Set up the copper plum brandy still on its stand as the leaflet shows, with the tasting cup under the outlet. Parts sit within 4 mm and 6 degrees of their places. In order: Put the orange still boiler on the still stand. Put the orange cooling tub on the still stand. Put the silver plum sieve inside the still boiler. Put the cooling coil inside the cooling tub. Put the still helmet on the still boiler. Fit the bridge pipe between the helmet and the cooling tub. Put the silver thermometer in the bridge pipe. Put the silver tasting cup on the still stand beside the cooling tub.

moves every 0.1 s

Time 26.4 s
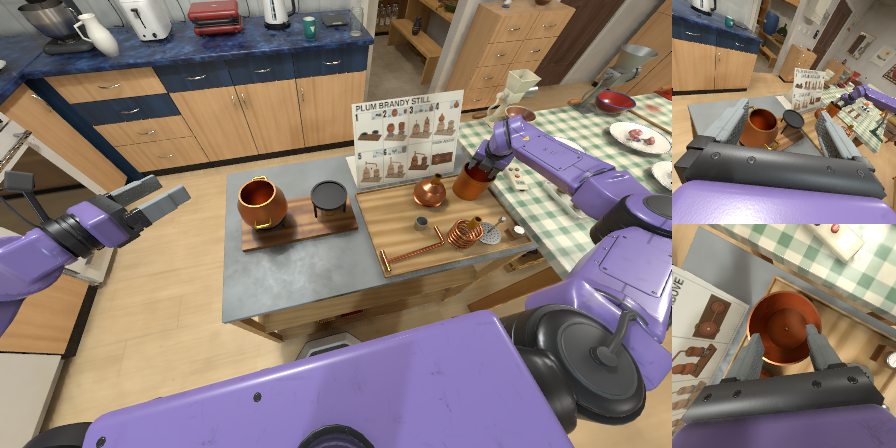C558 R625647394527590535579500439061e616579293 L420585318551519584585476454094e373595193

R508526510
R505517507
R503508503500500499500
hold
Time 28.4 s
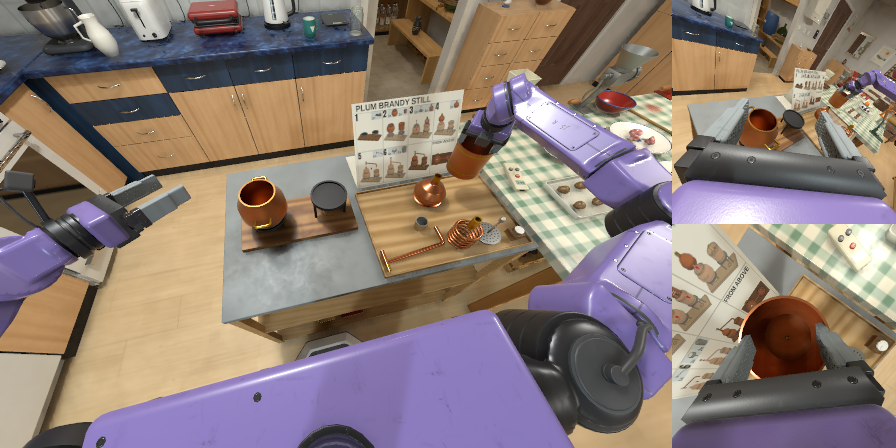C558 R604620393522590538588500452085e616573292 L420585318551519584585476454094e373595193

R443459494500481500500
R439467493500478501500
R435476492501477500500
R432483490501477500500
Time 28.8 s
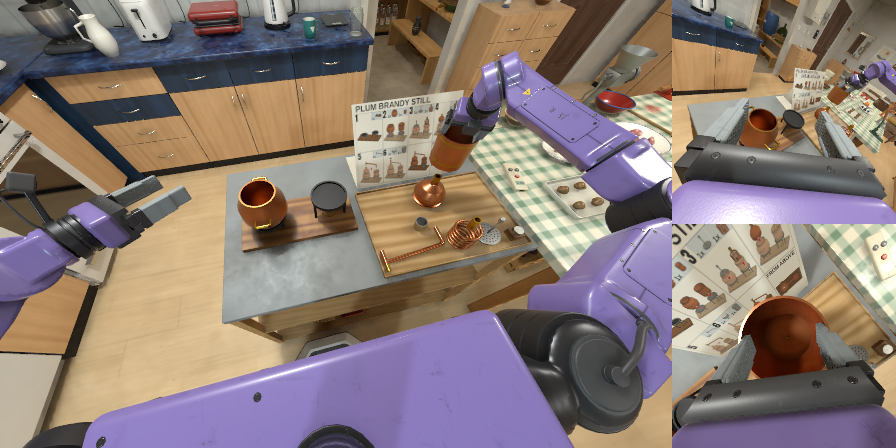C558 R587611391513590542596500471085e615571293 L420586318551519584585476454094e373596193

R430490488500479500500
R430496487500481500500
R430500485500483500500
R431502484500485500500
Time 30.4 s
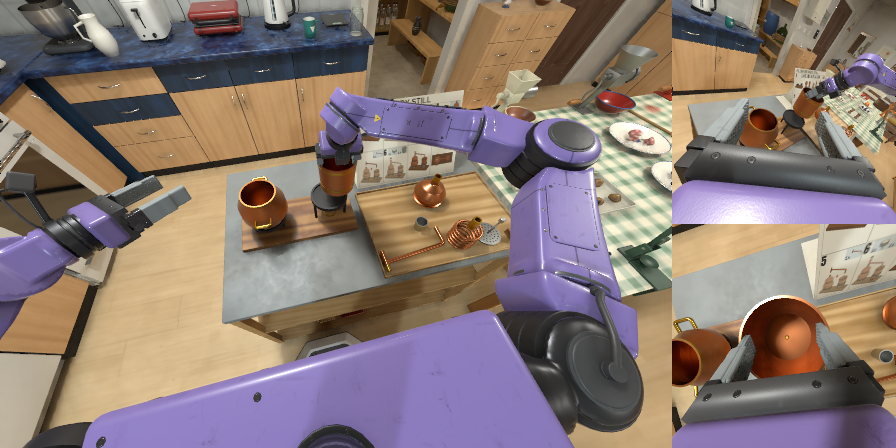C558 R497617369493590543599500517086e581566317 L420586318551519584585476454094e373595193

R476515492
R487517496
R495513498
hold
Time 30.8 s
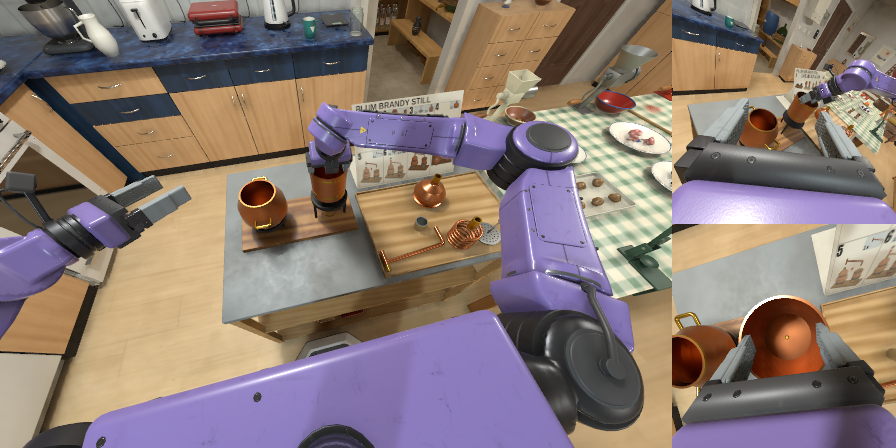C558 R492622368492590543598500518086e576568319 L420586318551519584585476454094e373596193

hold
hold
hold
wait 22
R500501499501500499500
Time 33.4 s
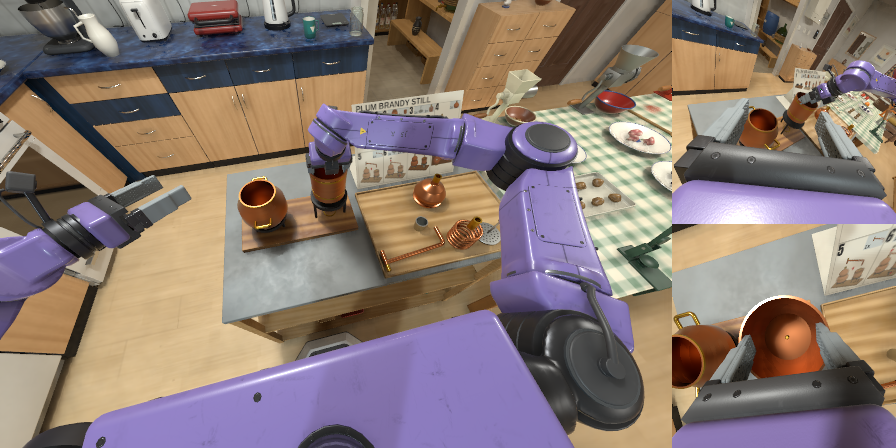C558 R492622368492590543598500518086e576569319 L420586318551519584585476454094e373596193

R500504499
R500508499
R500512499
R501514499
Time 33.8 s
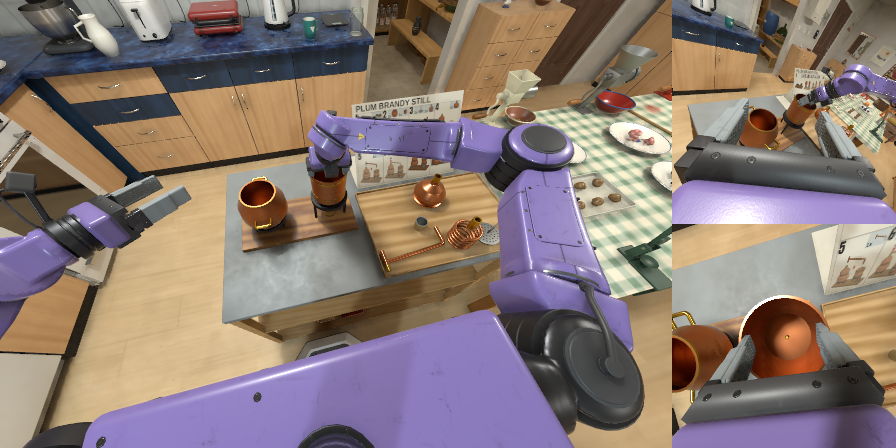C558 R491625368493590544598499518086e576569319 L420586318551519584585476454094e373596193

R501514499
R501510500
R500504500
hold
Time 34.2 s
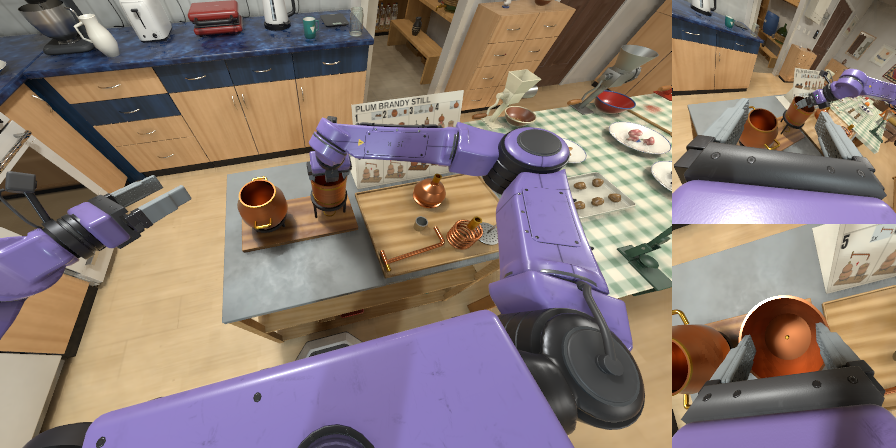C558 R492628368493590544598499518086e576571320 L420586318551519584585476454094e373596193

hold
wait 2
R500500499500500500490
R500500499500500500490
R500501499500500500490
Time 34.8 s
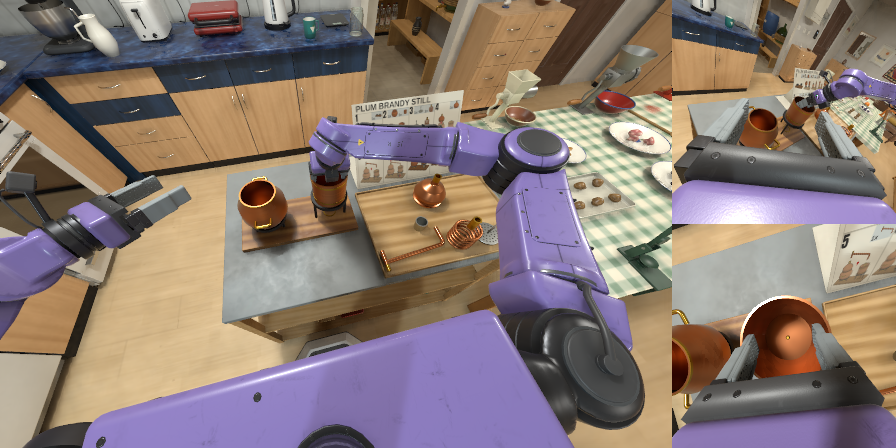C558 R492628368493590544598500518076e576571320 L420586318551519584585476454094e373596193

R500500500
hold
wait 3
R500490500e500499500
R501479500
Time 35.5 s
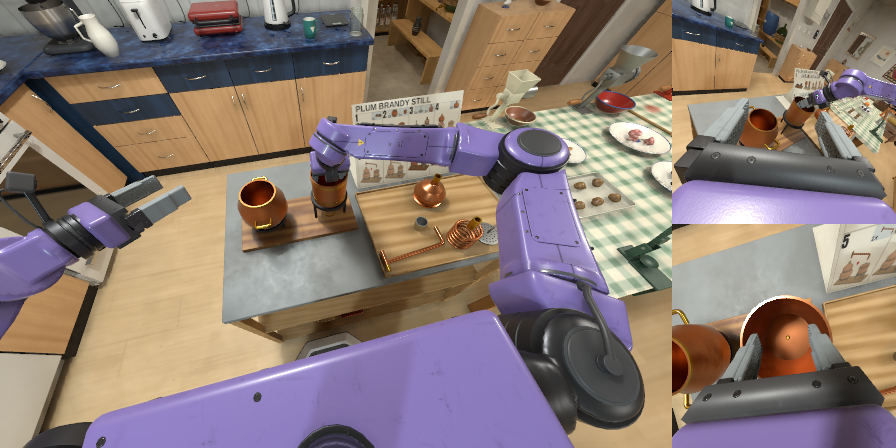C558 R492628368492590544598500518065e576571320 L420586318551519584585476454094e373596193

R505470499
R512469498500501500500
R527473497500504500500
R543478497500507500500
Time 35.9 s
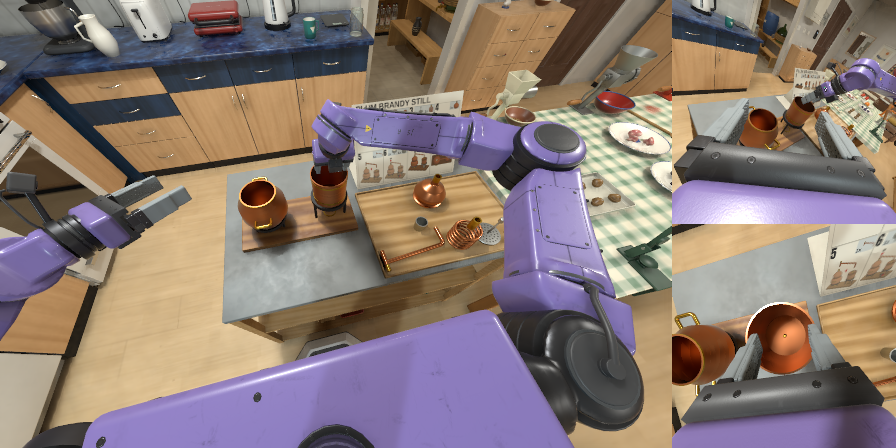C558 R495618367493590544599500517065e579567318 L420586318551519584585476454094e373596193

R557487496500511500500
R566493495500514500495
R570500495499517500500
R571503495499520499494
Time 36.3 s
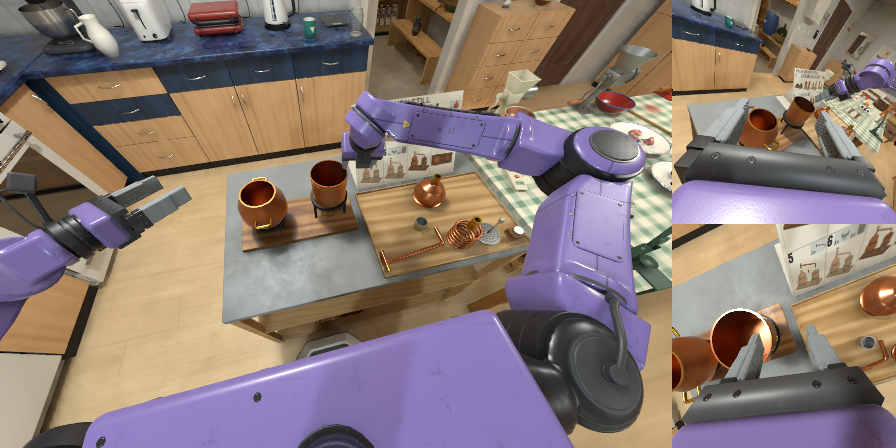C558 R515615366499589545600500502060e594566311 L420586318551519584585476454094e373596193

R571506494499522499500
R571508493499523499494
R571510492499523500500
R571510491500524500495
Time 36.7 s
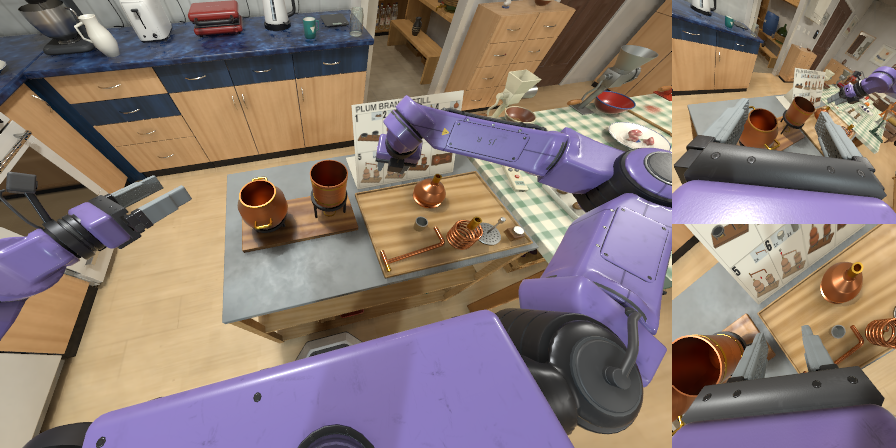C558 R539617364510590543597500477049e608568301 L420586318551519584585476454094e373596193

R571511490500524500500
R570512488500524499496
R570513486499524499500
R569513485499524500500
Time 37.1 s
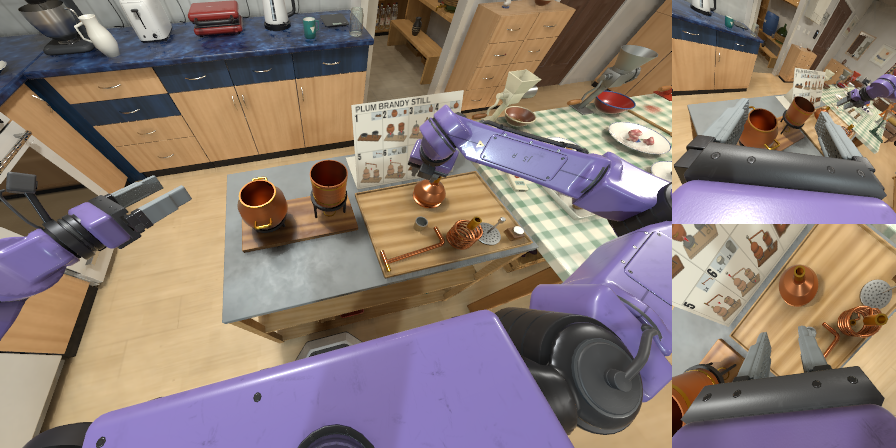C558 R562621361521590539588500452040e618571289 L420586318551519584585476454094e373596193

R569514483499523500500
R568515481499521500500
R568516480500520499500
R567516479500519499497
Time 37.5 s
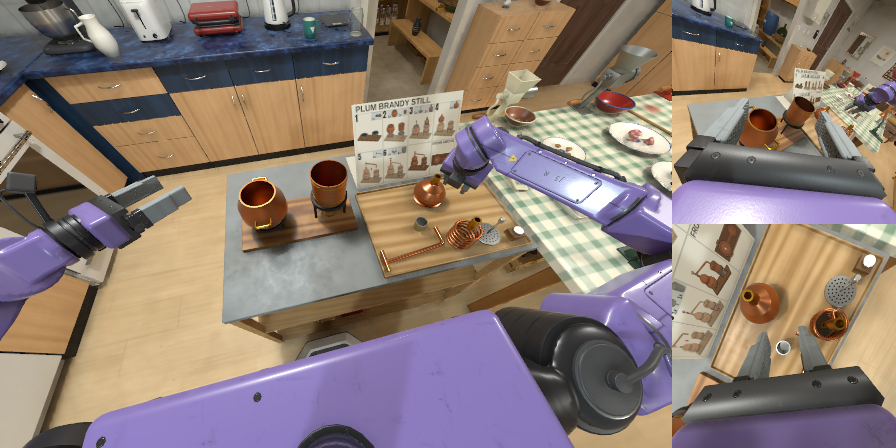C558 R585625355529590532573501432040e625577275 L420586318551519584585476454094e373596193

R566517478500517499497
R565518476499515499500
R564519476499513500500e507510458
R561521476500512500500
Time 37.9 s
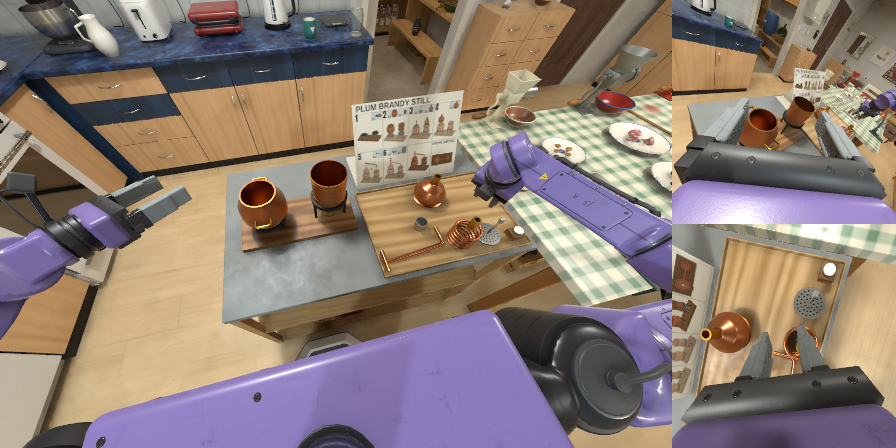C558 R607631348534590526560500420037e629582261 L420586318551519584585476454094e373596193

R553523481500509499500
R543523486
R530523493
R519521499500501500500
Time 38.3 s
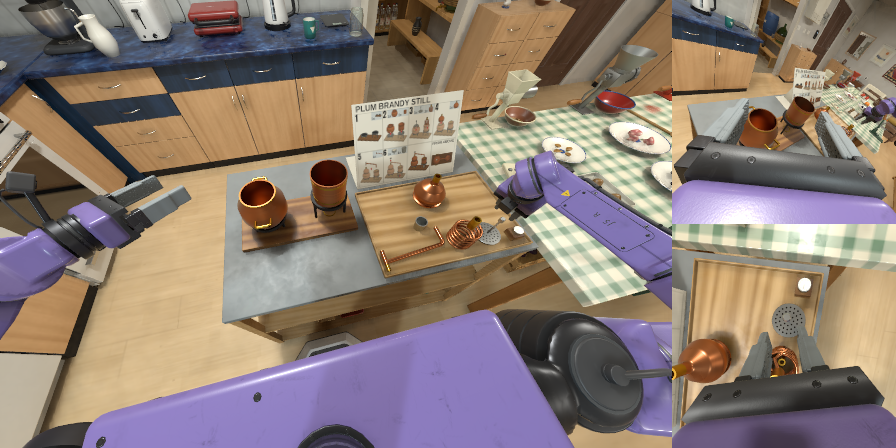C558 R623639343537590523553500415037e630584251 L420586318551519584585476454094e373596193

R509514501
hold
hold
R500500500
hold
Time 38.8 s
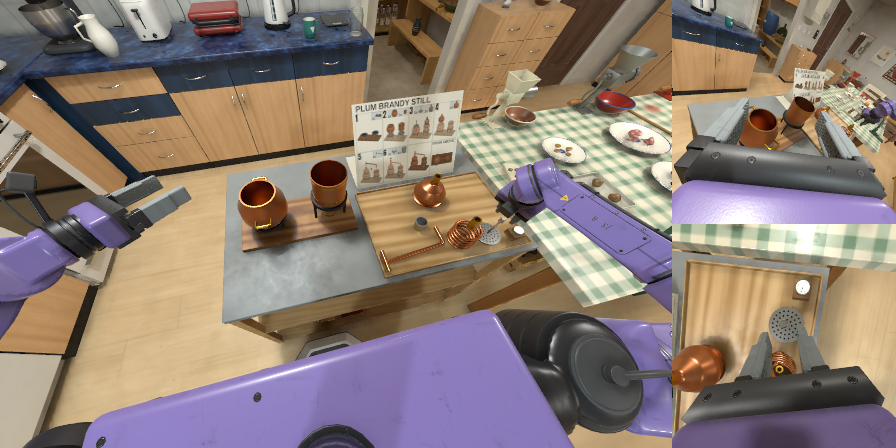C558 R625642343537590523553500415037e630584251 L420586318551519584585476454094e373596193

hold
R504510503
R508519505
R512529508
R513532509500499500500
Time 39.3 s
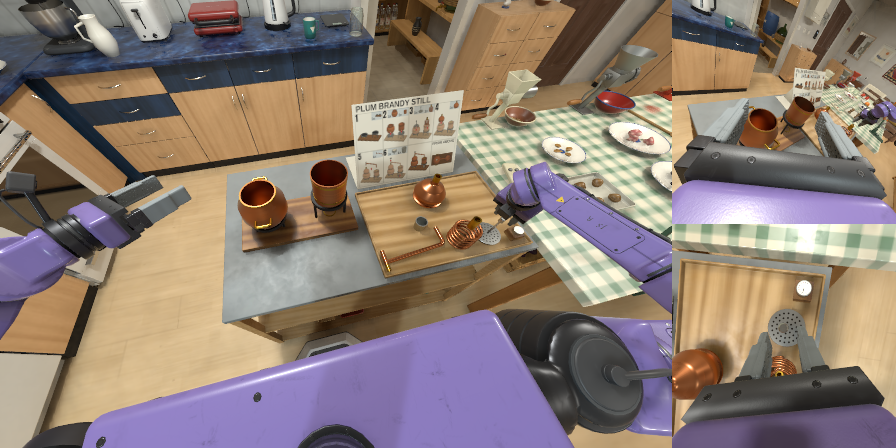C558 R627648345537590523553500415037e630584253 L420586318551519584585476454094e373596193

R513531508
R511527506
R507517504
hold
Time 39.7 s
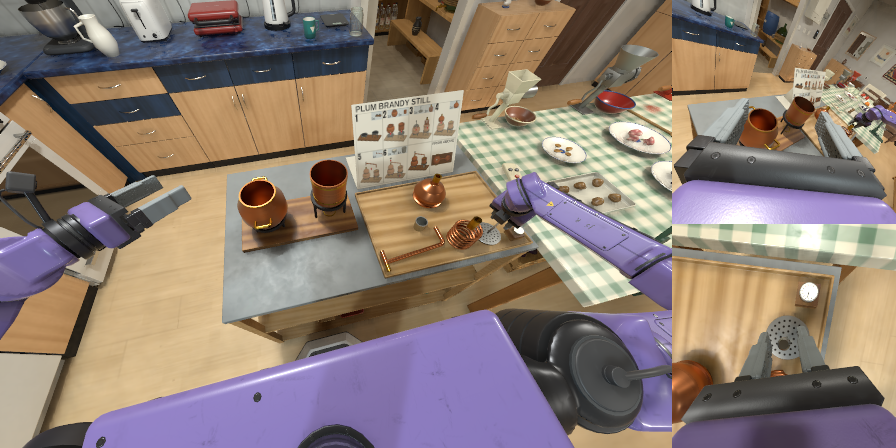C558 R631657347537590523553500415037e629584256 L420586318551519584585476454094e373596193

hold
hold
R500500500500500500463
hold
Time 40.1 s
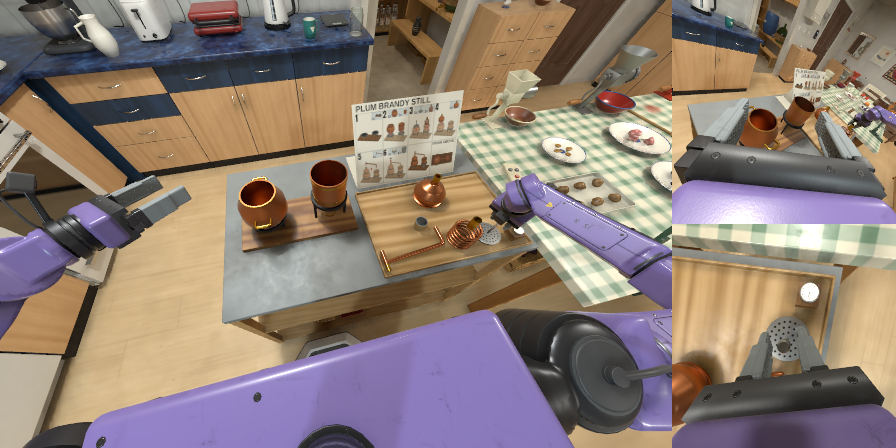C558 R631657347537590523553500415036e630584256 L420586318551519584585476454094e373596193

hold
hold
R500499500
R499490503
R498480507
